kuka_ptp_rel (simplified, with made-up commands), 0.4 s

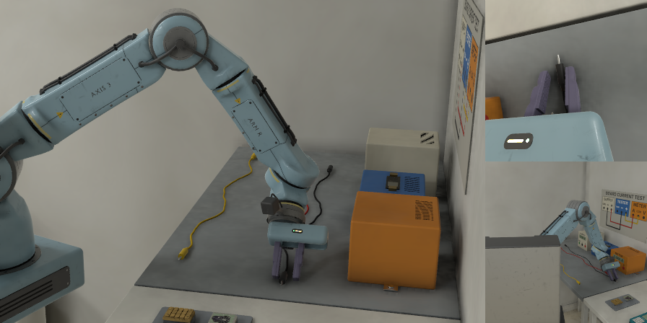R joints 51 52 -1 96 -69 72 -57, 275 -477 815, -66 -25 -70, -36 93 1, 24. Torso joints 469. Base. Camera -850 -1083 1417, 82 50 -30, 52 -85 1

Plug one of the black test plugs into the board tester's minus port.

PTP_REL {A1 -0.06, A2 0.02, A3 0.00, A4 0.03, A5 0.02, A6 0.04, A7 0.05}
GRIP(0.4)
